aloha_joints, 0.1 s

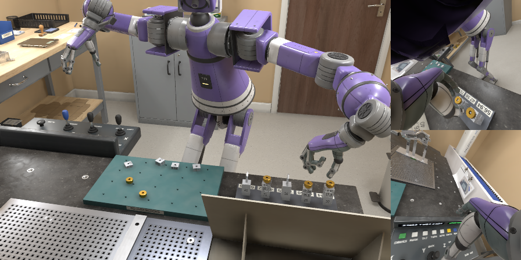R joints 116 97 -61 143 81 -91 61, 351 -332 272, 0 0 -100, 95 -30 0, 96, tips 15 -12 123, 21 106 124, 4 106 125, -13 107 122. L joints 97 77 -71 54 118 -108 -117, 378 534 130, -1 1 -100, 15 99 1, 32, tips 15 -23 125, 24 -70 125, 6 -70 125, -10 -40 66. Torso joints 440. Camera 1225 640 695, -76 -44 -48, -50 87 -1
[1.697, 1.342, -1.246, 0.934, 2.057, -1.882, -2.049, 0.33, 0.015, -0.023, 0.125, 0.024, -0.070, 0.125, 0.006, -0.070, 0.125, -0.010, -0.040, 0.066, 2.022, 1.689, -1.067, 2.491, 1.407, -1.586, 1.072, 1.00, 0.015, -0.012, 0.123, 0.021, 0.106, 0.124, 0.004, 0.106, 0.125, -0.013, 0.107, 0.122, 0.440]

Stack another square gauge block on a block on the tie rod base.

[1.631, 1.450, -1.222, 1.224, 2.168, -1.688, -1.782, 0.34, 0.015, -0.023, 0.125, 0.024, -0.071, 0.125, 0.006, -0.070, 0.126, -0.010, -0.040, 0.066, 2.022, 1.689, -1.067, 2.490, 1.407, -1.586, 1.072, 1.00, 0.015, -0.012, 0.123, 0.021, 0.106, 0.124, 0.004, 0.106, 0.125, -0.013, 0.107, 0.122, 0.440]
